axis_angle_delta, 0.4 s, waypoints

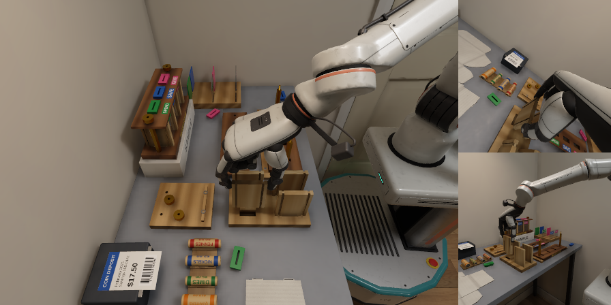R 612 309 155, 2 0 -100, 100 8 2, 49, tips 22 18 177, 20 112 177, 9 63 90, -14 59 80, -31 59 73. Base. Camera 610 645 620, 9 -67 -73, -100 -9 -3

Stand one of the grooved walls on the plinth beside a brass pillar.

position: 0.0 0.0 4.2; gripper: 3.3; thumb: 0.2 3.7 -0.7; index: 0.4 -3.5 -0.8; middle: 0.0 0.0 0.0; ring: -0.1 0.2 -0.1; little: 0.1 0.0 0.0
base: 0.0 0.0 0.0
